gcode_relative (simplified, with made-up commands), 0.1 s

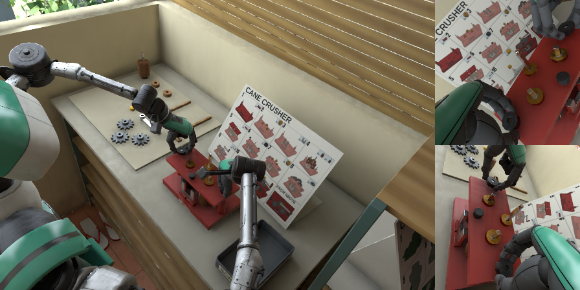R 532 -220 139, -1 -2 -100, 63 77 -2, 22, tips 16 28 124, 23 65 125, 6 66 125, -10 41 58, -21 40 52. L 554 -13 137, -2 0 -100, -82 57 2, 21, tips 15 -29 124, 24 -66 126, 6 -65 124, -10 -41 58, -21 -41 52. Base. Camera 47 -529 846, 59 43 -68, 66 -75 9

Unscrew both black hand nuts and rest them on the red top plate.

T1 G91 G1 X0.6 Y0.8 Z0.2 A0.1 B-0.1 C11.2 S7.4
T1 M100 (ring) 0.1 0.6 -1.4
T1 M100 (little) -0.5 1.0 -0.8
T2 G91 G1 X-0.5 Y0.0 Z0.3 A0.0 B0.0 C10.8 S6.6
